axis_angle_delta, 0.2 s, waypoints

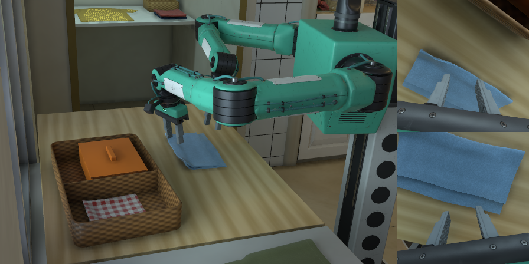R 429 -94 839, 15 9 -99, 56 -83 1, 44. L 566 3 835, -14 -9 -99, 56 -83 0, 44. Base. Camera 696 1463 1490, -13 -91 -40, -99 12 4

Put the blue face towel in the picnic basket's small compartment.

right position: -0.3 1.3 -0.3; rotation: 0.05 -0.06 -1.00 8.5
left position: -0.4 -1.5 -0.3; rotation: -0.05 0.07 -1.00 9.0
base: 0.0 0.0 0.0
